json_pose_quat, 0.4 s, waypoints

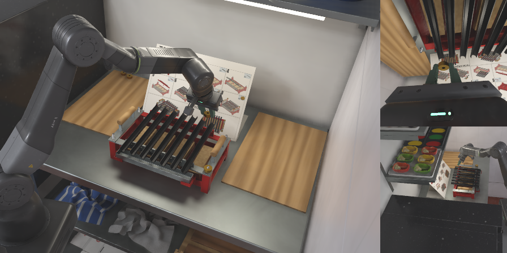R 508 -498 194, 41 -16 -90, 31 95 -2, 26. Base. Camera -566 -554 982, 78 8 -62, 15 -99 6
{"arm": {"position": [0.508, -0.498, 0.194], "rotation": [0.222, 0.152, 0.962, -0.048], "gripper": 0.026}, "base": [0.000, 0.000, 0.000]}

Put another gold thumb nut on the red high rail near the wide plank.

{"arm": {"position": [0.492, -0.573, 0.158], "rotation": [0.247, 0.241, 0.936, -0.064], "gripper": 0.000}}
